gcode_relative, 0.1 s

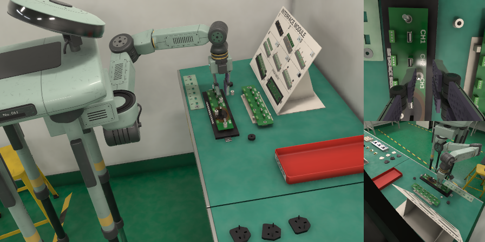R 642 221 77, 1 0 -100, 99 -11 1, 22. Base. Camera 253 -1074 939, 13 79 -59, 96 -24 -11

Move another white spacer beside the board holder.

G91 G1 X-1.8 Y-0.3 Z-8.3 A0.1 B0.0 C-0.4 S21.8
